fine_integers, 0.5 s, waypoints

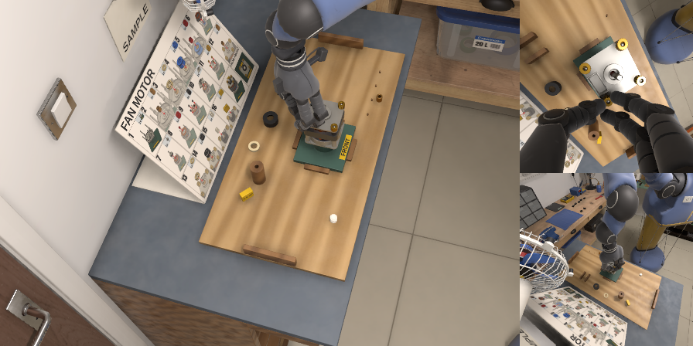R 581 -734 161, -4 14 -99, -24 96 14, 0, tips 0 -12 175, 15 15 178, -15 1 174. Base. Camera 863 11 1330, -11 -49 -87, -92 37 -10
58134,-73393,16077,3853,-30918,-2177,0,0,-1235,17529,1517,1514,17805,-1517,140,17392,0,0,0

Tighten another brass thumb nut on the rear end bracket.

58138,-73507,16001,197,-31300,-2229,0,0,-991,17413,1517,1306,17706,-1517,47,17290,-2,0,1
